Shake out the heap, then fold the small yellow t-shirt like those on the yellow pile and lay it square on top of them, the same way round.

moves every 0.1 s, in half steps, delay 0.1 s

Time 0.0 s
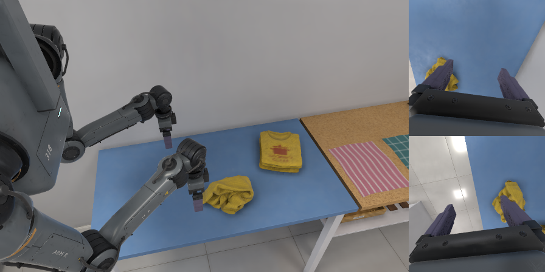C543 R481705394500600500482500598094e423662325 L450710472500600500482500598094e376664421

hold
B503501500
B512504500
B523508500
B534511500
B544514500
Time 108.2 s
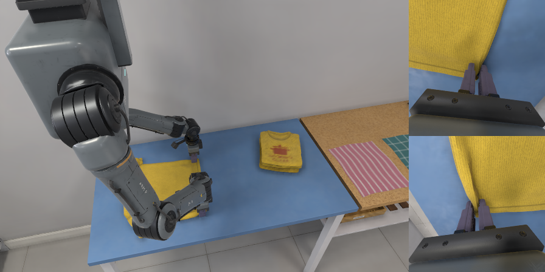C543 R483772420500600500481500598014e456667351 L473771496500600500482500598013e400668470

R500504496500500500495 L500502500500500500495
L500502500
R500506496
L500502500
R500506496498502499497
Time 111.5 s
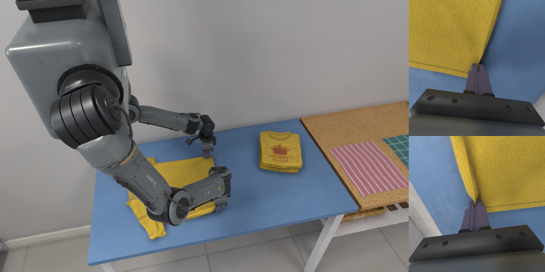C543 R504769424500600499481501598004e467664363 L492769500500600500482500598003e418670476

R548500508 L544500509
R552500510 L548500510
R552500510 L548500510
R544500509 L541498510
R530500506 L527500507
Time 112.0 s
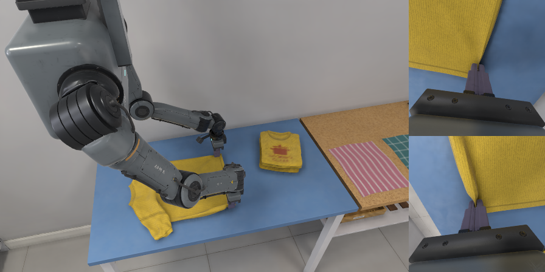C543 R517769427499600499481501598004e476658374 L505769502500600500482500598003e431668480

R513500501 L513502501
L503500499
R501500498
L500500500
hold
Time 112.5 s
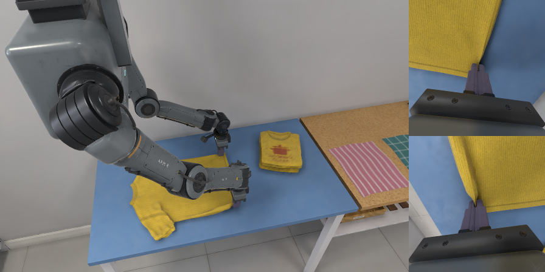C543 R520769427500600499482501598004e477657375 L507769503500600500482500598003e433668480

hold
hold
L499502502498500499526
L500504504
L501504503
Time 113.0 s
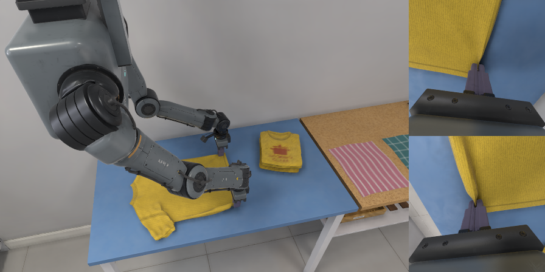C543 R520769427500600499482501598004e477657375 L507770503500600499482501598003e433668481

hold
hold
hold
hold
L497478501502500501503
L497456501502500501510
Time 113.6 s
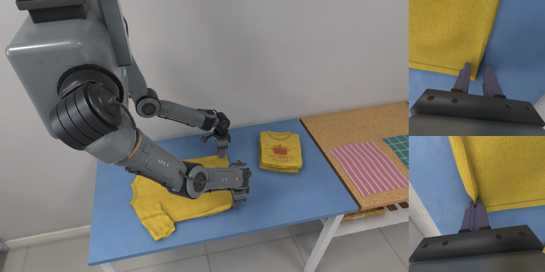C543 R520769427500600499482501598004e477657375 L507769503500600500482500598032e432668480

L492442499
L489434496
L482440486500500500500
L476452473
L468458455
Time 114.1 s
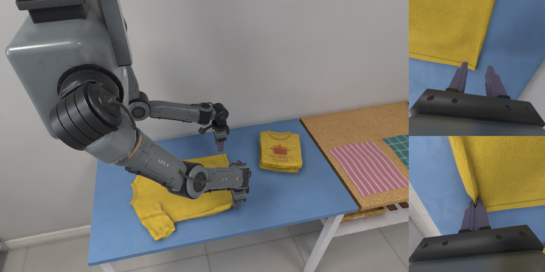C543 R520769427500600499482501598004e477657376 L504753501500600500482500598039e420670478

L461460441500500500504
L455464428
L452468421499500502506
L450470415
R500500500 L447474412500500500506
